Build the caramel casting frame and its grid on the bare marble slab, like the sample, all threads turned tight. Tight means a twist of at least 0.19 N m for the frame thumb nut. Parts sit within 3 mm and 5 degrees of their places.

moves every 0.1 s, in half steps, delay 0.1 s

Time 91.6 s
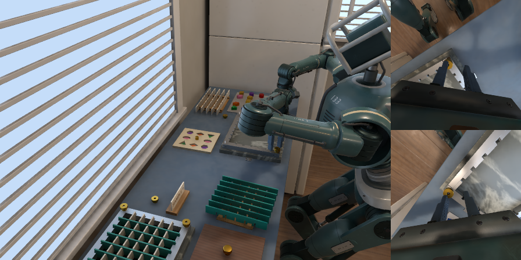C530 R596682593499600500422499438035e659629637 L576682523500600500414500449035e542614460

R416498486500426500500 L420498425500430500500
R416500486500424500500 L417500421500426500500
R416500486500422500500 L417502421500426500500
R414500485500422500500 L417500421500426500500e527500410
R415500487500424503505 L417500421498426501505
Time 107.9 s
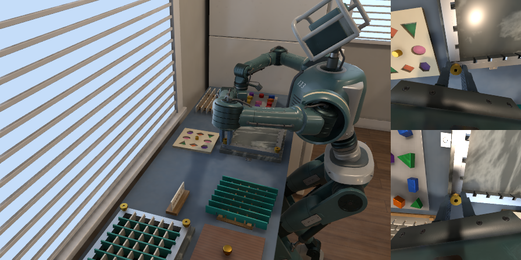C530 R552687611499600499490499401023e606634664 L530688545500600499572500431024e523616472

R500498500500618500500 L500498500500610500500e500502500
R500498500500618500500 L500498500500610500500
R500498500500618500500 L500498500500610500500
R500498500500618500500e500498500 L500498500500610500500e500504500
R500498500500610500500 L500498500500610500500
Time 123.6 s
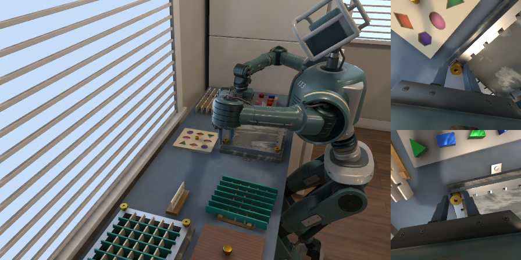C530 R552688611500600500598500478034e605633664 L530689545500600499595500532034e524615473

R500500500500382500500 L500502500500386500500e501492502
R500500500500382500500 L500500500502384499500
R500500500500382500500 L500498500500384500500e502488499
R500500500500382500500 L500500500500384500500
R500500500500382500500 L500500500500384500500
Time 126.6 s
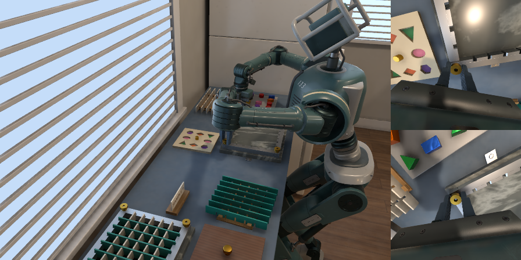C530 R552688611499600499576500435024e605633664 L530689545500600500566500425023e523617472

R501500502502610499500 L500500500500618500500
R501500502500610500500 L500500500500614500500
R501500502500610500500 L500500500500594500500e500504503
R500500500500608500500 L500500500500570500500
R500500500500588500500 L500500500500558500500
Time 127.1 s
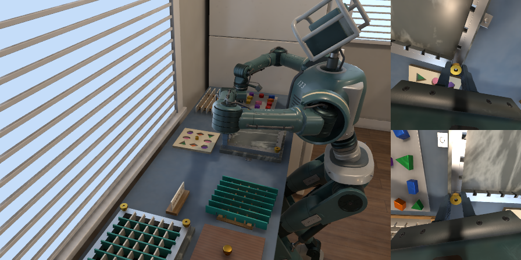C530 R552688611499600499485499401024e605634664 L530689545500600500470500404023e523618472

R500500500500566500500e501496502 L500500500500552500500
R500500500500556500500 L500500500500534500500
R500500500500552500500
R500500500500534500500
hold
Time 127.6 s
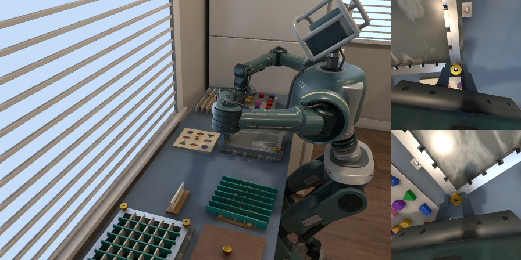C530 R552688611499600500429499429023e605634664 L530689545500600500440500420023e523619472

hold
R500500500500502500512 L500500500500502500511
hold
hold
hold
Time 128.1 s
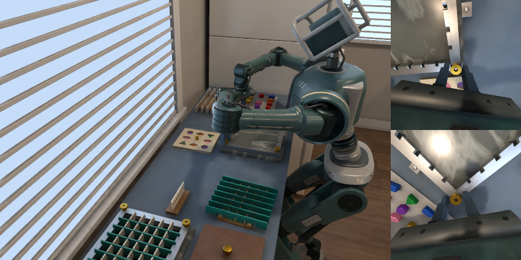C530 R552688611499600500425499434035e605634664 L530689545500600500439500420033e523619472

R500496500500498500500 L502496499
R496478508500492500500 L499476496500496500500
R487462516500482500500 L496458488500488500500
R473472534500462500500 L494466470500468500500e511476470
R457490550500442500500 L488484452500450500500
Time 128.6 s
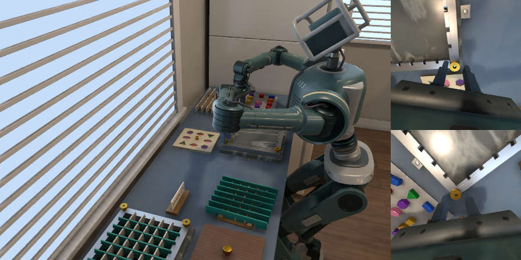C530 R551683613499600500430499429035e606633664 L530684543500600500442500418034e524617470

R451498562500432500500 L483496438500436500500
R449500566500426500500 L481500432500428500500
R445500568500424500500 L482500429500426500500
R445500568500422500500 L481500428500426500500e531500434
R445500568501422502500 L481500428499426498500e534500437
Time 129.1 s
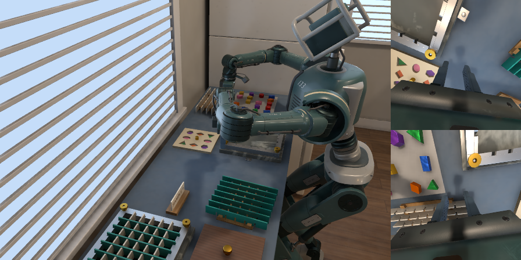C530 R538682629499600499483499401035e604632664 L526682528500600500497500400034e529616453

R447500567501422502482 L482500429499426498483e537502437
R445502568501424502500 L482500429499426498500
R444500566501424502500 L479500429500426500500
R444500566501422502500 L481500428500426500500
R445500568501422502500 L481500428498424501500
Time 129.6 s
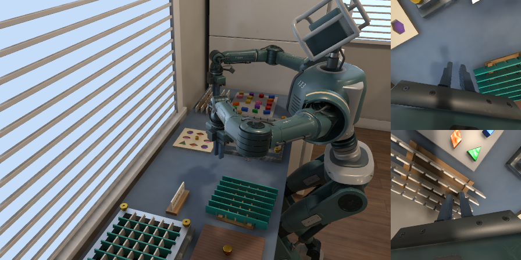C530 R523682647499600499551499414017e597632660 L521682508501600500562500421017e539618436

R449504566501426502500 L482500429497426500500
R451508559501432502500 L482500429499426498500
R462512544501448502500 L482500429500426500500
R475516527501466502500 L481500428500426500500
R489512513503484500500 L482500429500426500500
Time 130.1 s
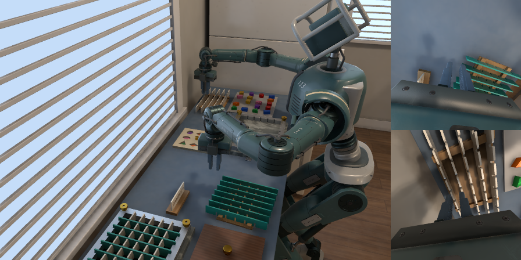C530 R511684664499600499592500460017e585631652 L516682489501600500598499479017e551622424

R496506505 L482500429500426500500
R498500501500498500500 L482500429497426500500
R500500500 L481500428497426500500
L482500429500426500500
L482500429500426500500
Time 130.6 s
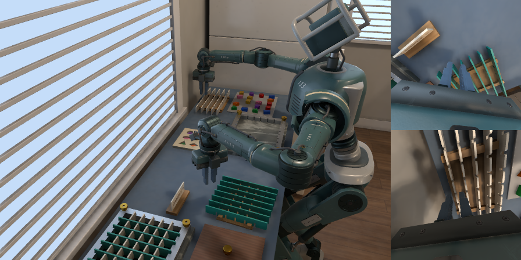C530 R509685665499600499595501468017e583632650 L511682470501600500588499547017e562626416

L481502432500428500500
L483504438500434500500
L489504454500452500500
L494502470497470500500
L495500486497484500500
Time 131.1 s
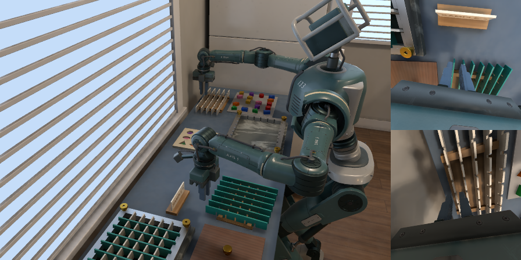C530 R509685665499600499595501468017e583632650 L506683454501600501546499589017e569628413

L498500497
hold
hold
R500506500
R499516498
R500528500
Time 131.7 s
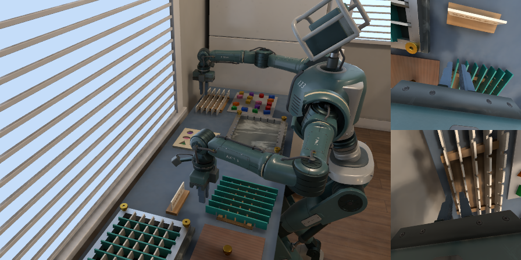C530 R509686665499600499595501468017e583632650 L506683452501600500539500592017e569628413

R500536500
R500530500
R500520500
R500510500
hold
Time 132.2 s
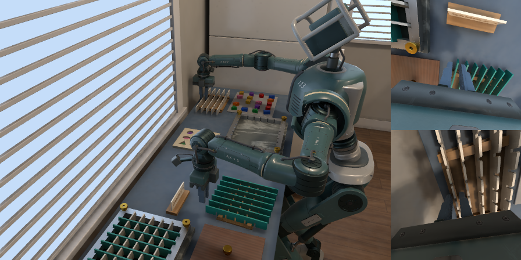C530 R509693665499600499595501468017e583635649 L506683452501600500539500592017e569628413

hold
R500500500500500500483
hold
hold
hold
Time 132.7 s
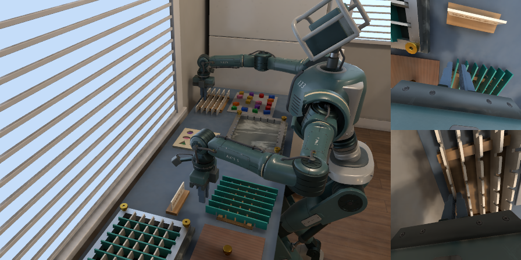C530 R509693665499600499595501468004e583635649 L506683452501600500539500592017e569628413

hold
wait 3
R500478500
R500454500
R504434495
R507430483
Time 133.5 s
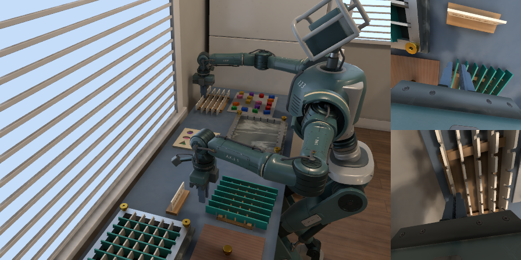C530 R509689665499600499595501468003e583633650 L506683452501600500539500592017e569628413

R517452458
R531480434
R544498410
R551500395
R554500389
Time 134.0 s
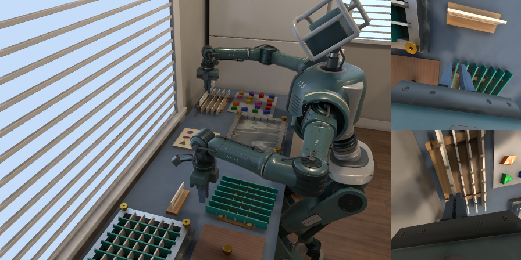C530 R515678652499600500595501468003e591630656 L506683452501600500539500592017e569628413

R552500387
R552502387
R554502386499498498500
R554500386
R551500385
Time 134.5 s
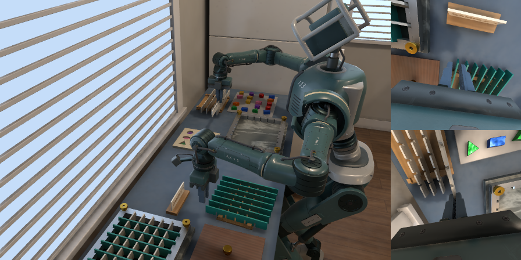C530 R529678622499600500595501468003e595631659 L506683452501600500539500592017e569628413

R552500387
R552500387
R552500387e455494464
R550502391
R543508408
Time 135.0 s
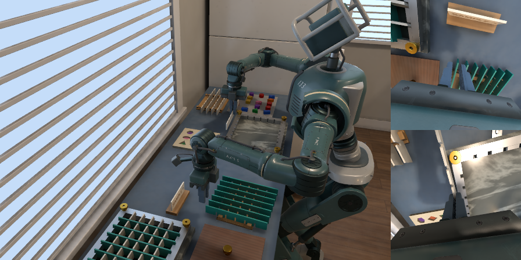C530 R543679591499600500595501468003e586631653 L506683452501600499539500592017e569629413

R534514430500498500500
R520522456
R511522478
R504514492
hold
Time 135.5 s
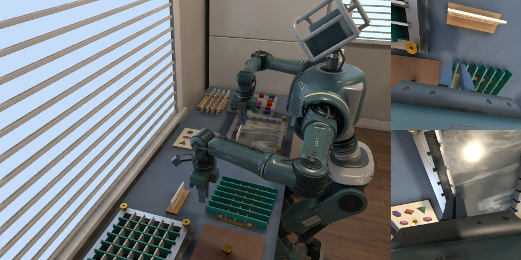C530 R551683575500600500595500469003e578633644 L506683452501600500539500592017e569629413

hold
hold
R498500501498502501500
R498502501498504501500
R498506501
R500508500
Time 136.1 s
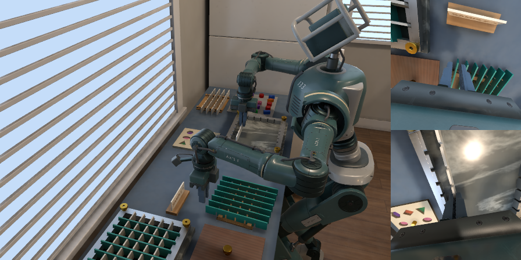C530 R551684575499600499595501468003e578634645 L506683452501600500539500592017e569629413

R500510500
R500510500
R500510500
R500510500
R500510500
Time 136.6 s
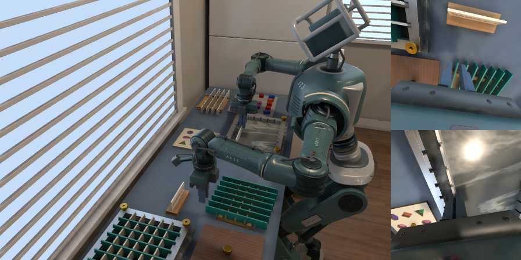C530 R551686575499600499595501468003e578635645 L506683452501600500539500592017e569629413

R500510500
R500510500
R500510500
R500508500
R500508500
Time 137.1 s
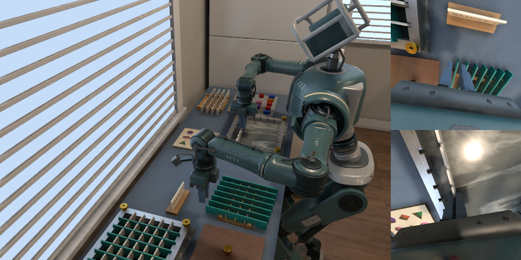C530 R551689575499600499595501468003e579637645 L506683452501600500539500592017e569629413

R500508500
hold
hold
R500502500500500500511
hold
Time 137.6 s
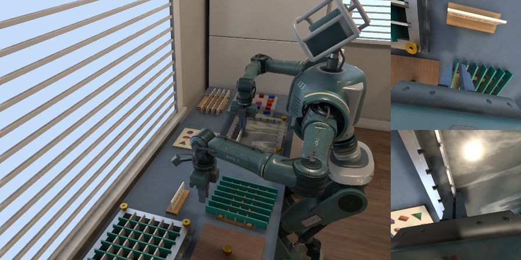C530 R551690575499600499595501468004e579637645 L506683452501600500539500592017e569629413

hold
hold
R500486503
R497464507
R488454525
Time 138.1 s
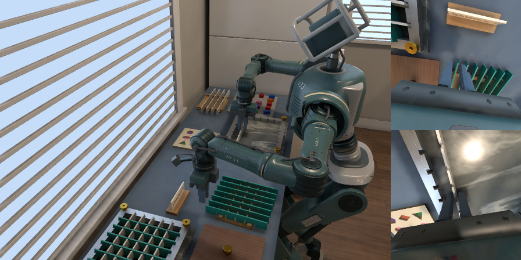C530 R551688575499600499595501468014e579637645 L506683452501600500539500592017e569629413

R478466552
R467484582
R458494603
R453500614
R453502617
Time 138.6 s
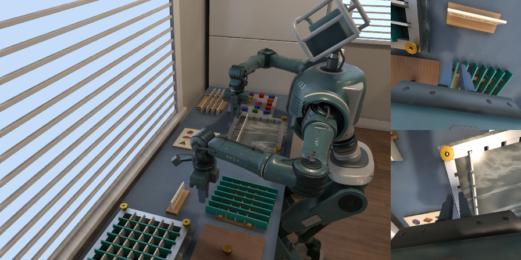C530 R543682594499600499595501468014e587633653 L506683452501600500539500592017e569629413

R453500617
R453500617
R453500617500500500503
R453500617
R453500617
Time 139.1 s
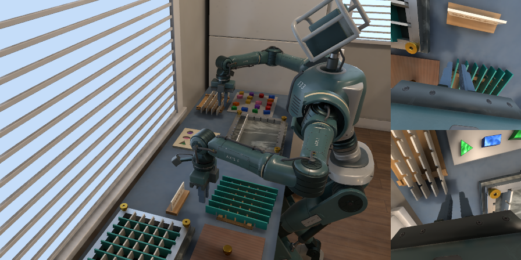C530 R530682626499600498595500467017e597633660 L506683452501600500539500592017e569629413

R452500615503500500500
R452502612
R454506608
R461512591
R473516563
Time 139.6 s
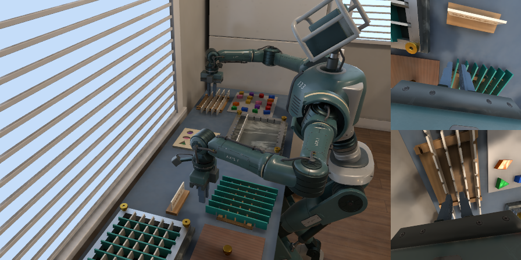C530 R519683657499600499594500467017e595632659 L506683452501600500539500592017e569629413

R484516533
hold
R498502501
hold
hold
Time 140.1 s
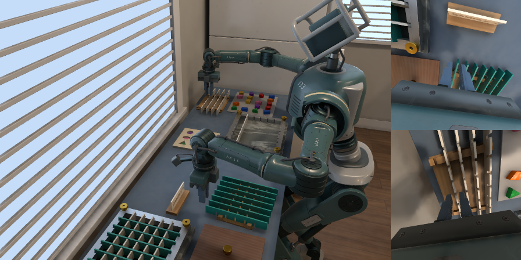C530 R516685663499600499595501467017e591633656 L506683452501600500539500592017e569629413

R497506500
R497516500
R499528498
R500534500
R500530500
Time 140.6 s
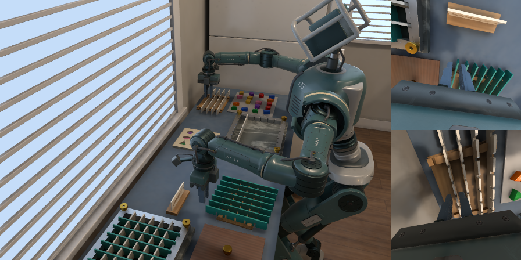C530 R516689663499600500595501467017e591634656 L506683452501600500539500592017e569629413

R500522500
hold
hold
hold
R500500500500500500483
hold
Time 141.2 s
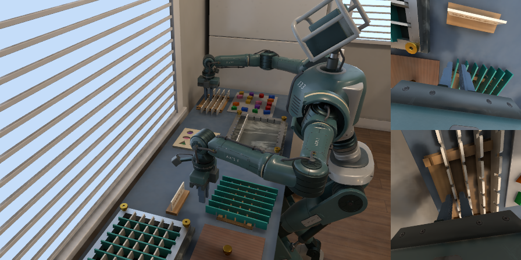C530 R516693663499600500595501467017e591636656 L506683452501600500539500592017e569629413

hold
hold
hold
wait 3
R502478499
R502456499e505474504
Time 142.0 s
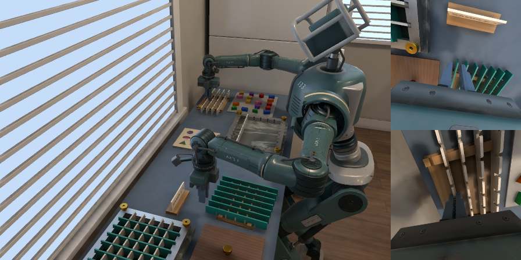C530 R516693663499600500595501467003e591636656 L506683452501600500539500592017e569629413

R503434493
R507430483
R520452459
R533480435
R543496411
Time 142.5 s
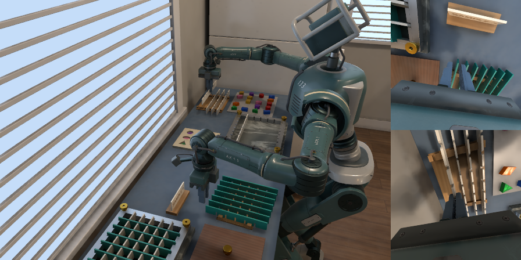C530 R518679659499600500595501467003e593630658 L506683452501600500539500592017e569628413

R549500397
R554500389
R555500388
R554500389
R554502389499498498500
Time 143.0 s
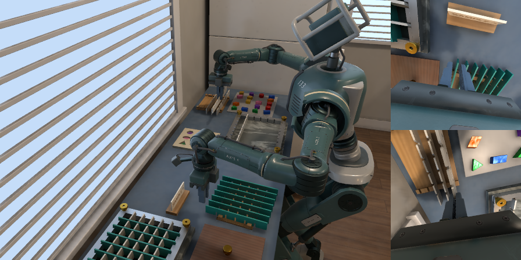C530 R531678631499600500595501467003e600631662 L506683452501600500539500592017e569628413

R552502387
R552500387e471496484
R554498389
R554498389
R554500389
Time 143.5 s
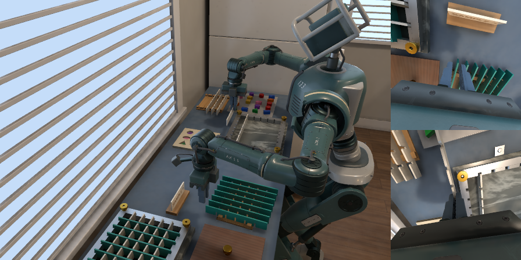C530 R545679601499600500595501468003e594631658 L506683452501600499539500592017e569629413

R551502393
R545508407
R536514426
R521520453497498500500
R510520476
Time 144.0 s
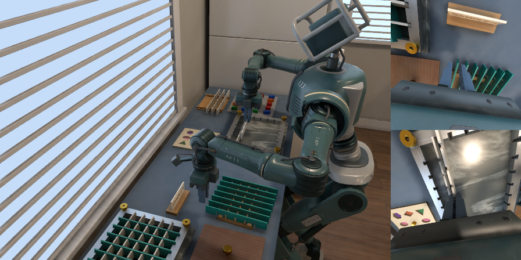C530 R557680575499600500595500468003e580632646 L506683452501600499539500592017e569629413

R504514492
hold
R500500500
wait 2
R500502500501502502500
R500506500501504502500
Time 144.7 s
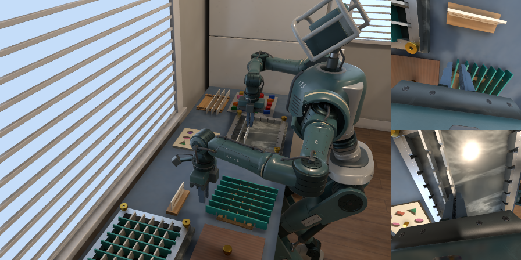C530 R559683572500600499595500469003e578634645 L506683452501600500539500592017e569629413

R500508500
R500510500
R498510501
R500510500
R501510502
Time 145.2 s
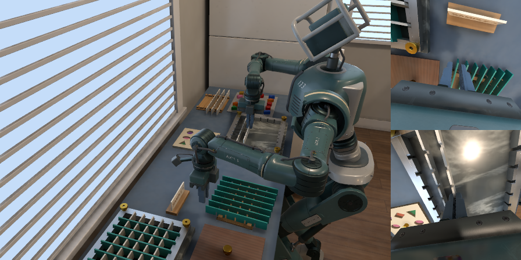C530 R558685572499600499595501467003e578635645 L506683452501600500539500592017e569629413

R500510500
R500508500
R500508500
R500510500
R500510500
